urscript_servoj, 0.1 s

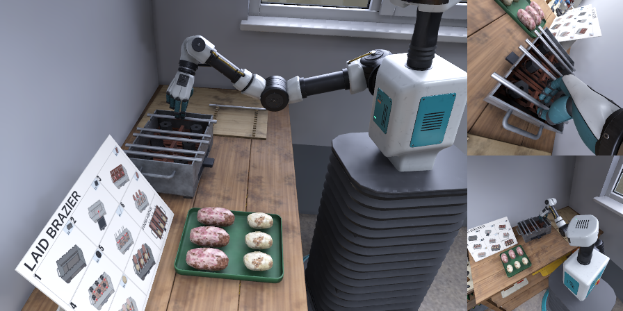R joints 71 14 61 38 -107 -70, 662 -285 950, 14 -15 -98, 31 94 -10, 17, tips 15 31 125, 24 63 125, 7 63 125, -10 40 65, -22 39 59. Torso joints 256. Base. Camera 638 867 1561, -12 -82 -57, -99 12 3
servoj([1.2355, 0.2394, 1.0625, 0.6605, -1.8751, -1.2157])
rq_move(210)
set_thumb([0.015, 0.031, 0.125])
set_index([0.024, 0.063, 0.125])
set_middle([0.007, 0.063, 0.125])
set_ring([-0.010, 0.040, 0.065])
set_little([-0.022, 0.039, 0.059])
set_torso([0.256])
set_base([0.000, 0.000, 0.0000])

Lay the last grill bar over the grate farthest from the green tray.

servoj([1.2639, 0.3056, 1.0687, 0.7179, -1.9195, -1.1992])
rq_move(209)
set_index([0.024, 0.062, 0.125])
set_ring([-0.010, 0.040, 0.066])
set_little([-0.021, 0.039, 0.060])
set_base([0.000, 0.000, -0.0002])
